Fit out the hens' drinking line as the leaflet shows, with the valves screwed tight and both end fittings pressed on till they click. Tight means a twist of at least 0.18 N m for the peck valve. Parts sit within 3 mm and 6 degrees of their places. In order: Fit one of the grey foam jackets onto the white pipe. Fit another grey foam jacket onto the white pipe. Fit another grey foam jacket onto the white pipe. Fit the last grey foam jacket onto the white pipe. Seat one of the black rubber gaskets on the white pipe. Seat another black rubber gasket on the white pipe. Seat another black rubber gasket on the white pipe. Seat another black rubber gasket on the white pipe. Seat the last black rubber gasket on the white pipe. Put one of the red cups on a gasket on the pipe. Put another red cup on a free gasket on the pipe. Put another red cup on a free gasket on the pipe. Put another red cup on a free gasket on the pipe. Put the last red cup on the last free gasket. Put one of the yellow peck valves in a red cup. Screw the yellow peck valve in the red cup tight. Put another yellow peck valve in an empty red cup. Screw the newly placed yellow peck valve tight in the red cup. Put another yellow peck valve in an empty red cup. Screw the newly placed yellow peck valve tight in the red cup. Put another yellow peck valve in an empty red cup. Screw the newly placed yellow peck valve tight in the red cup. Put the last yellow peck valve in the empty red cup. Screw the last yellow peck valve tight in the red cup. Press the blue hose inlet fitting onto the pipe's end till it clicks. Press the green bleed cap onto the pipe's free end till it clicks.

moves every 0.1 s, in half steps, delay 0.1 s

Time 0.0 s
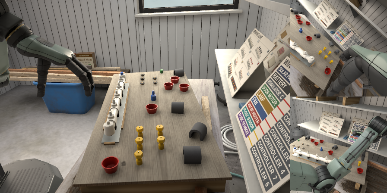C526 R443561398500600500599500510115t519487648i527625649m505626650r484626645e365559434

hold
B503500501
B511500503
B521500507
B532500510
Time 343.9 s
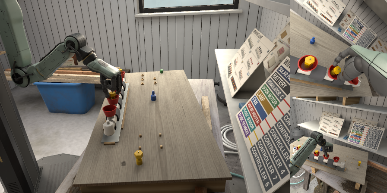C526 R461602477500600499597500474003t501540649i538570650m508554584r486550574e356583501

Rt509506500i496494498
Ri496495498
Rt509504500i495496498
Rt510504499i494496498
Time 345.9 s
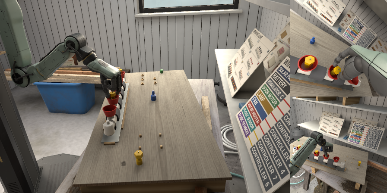C526 R461602477500600499597500474001t502542649i537569649m508554584r486550574e356583501

Rt508505500i496495499
Rt509504500i496495498
Rt510504499i495496497
Rt511504498i494496497
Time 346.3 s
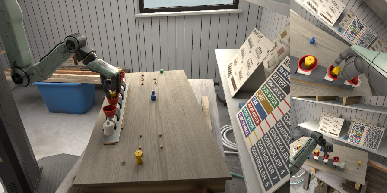C526 R461602477500600500597500474000t505542649i534568650m508554584r486550574e356583501

Rt512505498i494496497
Rt512506498i493495498
Rt512507498i494494498
Rt511509498i495493498
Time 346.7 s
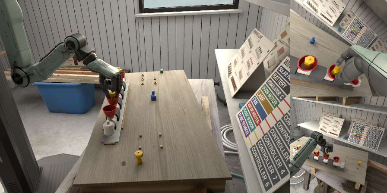C526 R461602477500600500597500474008t511537649i527573650m508554584r486550574e356583501

Rt509510498i498492498
Rt505500500i499502500
Rt503497500i499505500
Rt501497499i500504499
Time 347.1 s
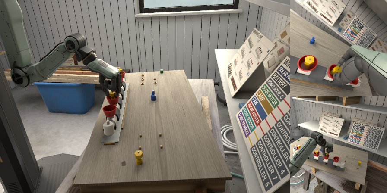C526 R461602477500600499597500474012t518534649i521575650m508554584r486550574e356583501

Rt493499499i506501499
R500502500t486503500i513497500
Rt483508500i515493500
Rt489510500i511491500
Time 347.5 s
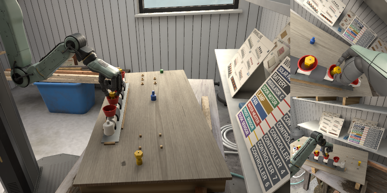C526 R461602477500600499597500474015t512532649i528578649m508554584r486550574e356583501

Rt497509500i503492500
Rt505509500i497491499
Rt508509499i494491498
Rt509506499i496494498
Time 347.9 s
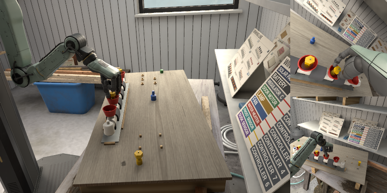C526 R461602477500600499597500474000t503543649i537567649m508554584r486550574e356583501

Rt509504499i496495498
Ri495496498
Rt510504499i494496498
Rt511505499i493496498
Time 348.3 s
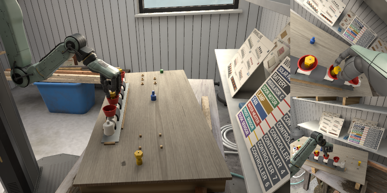C526 R461602477500600500597500474001t505541648i534568650m508554584r486550574e356583501

Rt512505498i493496497
Rt513507498i494494497
Rt512509497i495493497
Rt510510498i497492498
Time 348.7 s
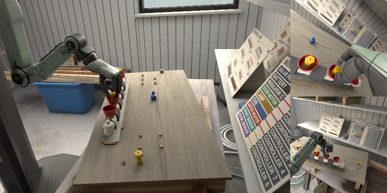C526 R461602477500600500597500474009t513536649i525574650m508554584r486550574e356583501

Rt506501500i498501500
Rt504498500i499504500
Rt502497499i499504499
Rt496498499i503502499
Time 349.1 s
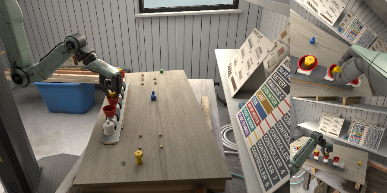C526 R461602477500600500597500474013t520534649i521577650m508554584r486550574e356583501

Rt488501500i510499500
Rt484506500i515494500
Rt486509500i514492500
Rt493509500i506492500
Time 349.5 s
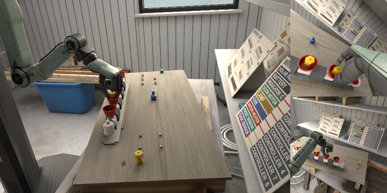C526 R461602477500600499597500474013t508534649i531576650m508554584r486550574e356583501

Rt502509500i499492499
Rt507510499i494490498
Rt509506500
Ri496495499
